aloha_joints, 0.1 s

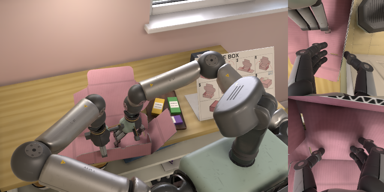R joints 111 -6 -117 83 -63 16 97, 542 84 881, 14 1 -99, 11 99 3, 68, tips 0 -40 144, 23 65 146, 0 46 147, -23 46 147. L joints 118 52 -115 119 -68 9 141, 504 220 932, 15 -15 -98, -95 25 -19, 43, tips 0 30 145, 23 -31 147, 0 -31 146, -23 -31 146. Torso joints 659. Base. Camera -245 496 1920, 64 -39 -67, -49 -87 3
[2.067, 0.902, -2.014, 2.069, -1.183, 0.164, 2.466, 0.34, 0.000, 0.030, 0.145, 0.023, -0.031, 0.147, 0.000, -0.031, 0.146, -0.023, -0.031, 0.146, 1.938, -0.108, -2.037, 1.448, -1.098, 0.276, 1.684, 0.54, 0.000, -0.040, 0.144, 0.023, 0.065, 0.146, 0.000, 0.046, 0.147, -0.023, 0.046, 0.147, 0.659, 0.000, 0.000, 0.000]

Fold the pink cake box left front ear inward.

[2.051, 0.955, -2.033, 1.942, -1.187, 0.218, 2.319, 0.33, 0.000, 0.029, 0.144, 0.023, -0.031, 0.147, 0.000, -0.031, 0.147, -0.023, -0.031, 0.147, 1.922, -0.122, -2.050, 1.449, -1.092, 0.256, 1.695, 0.59, 0.000, -0.046, 0.145, 0.023, 0.063, 0.146, 0.000, 0.046, 0.147, -0.023, 0.046, 0.147, 0.658, 0.000, 0.000, 0.000]
